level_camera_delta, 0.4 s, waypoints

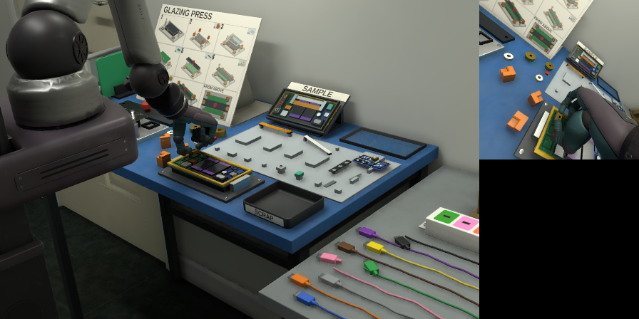R -146 588 1317, -4 100 1, 71 2 71, 5, tips 18 32 106, 18 61 108, 7 45 63, -10 43 55, -22 42 51. Base. Camera 617, -3 42 91, 100 8 0

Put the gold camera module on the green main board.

R500504499500500500495t500505498i501496497m500500500r500500500l500500500 B500500500
